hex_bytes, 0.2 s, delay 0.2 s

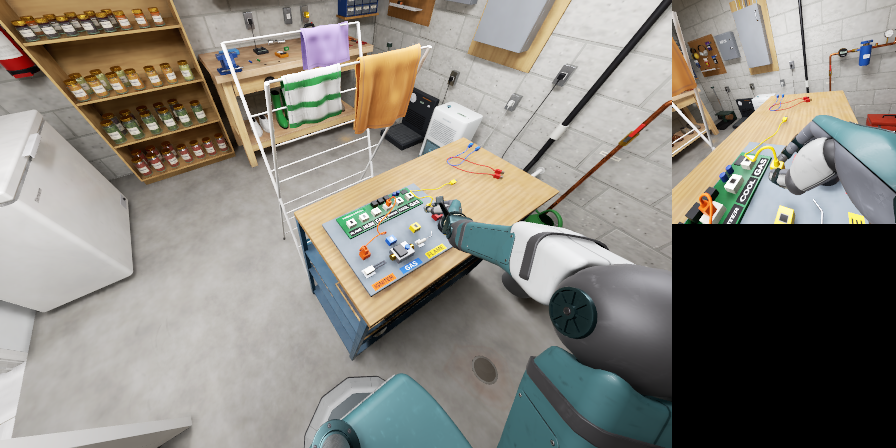R 315 556 507, -40 63 66, 87 3 50, 2, tips 15 35 124, 16 59 125, 7 45 63. Base. Head 58 52. Camera 684, 0 79 62, 100 0 0

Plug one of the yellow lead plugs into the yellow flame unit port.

74F7CE8A28117C07F1FFF800800800800800800800800800800800800800800
